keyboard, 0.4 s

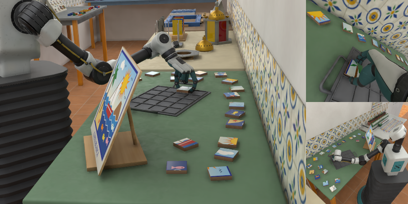R 119 516 1782, 0 100 0, 85 0 -52, 51, tips 16 13 124, 24 79 125, 6 79 125, -10 43 55, -22 42 51. Base. Camera 1341, -1 31 95, 100 4 0

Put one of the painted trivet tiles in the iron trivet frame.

> a1 f2 s1 x1 thumb -1 -15 2 index 1 9 1 middle 0 7 2
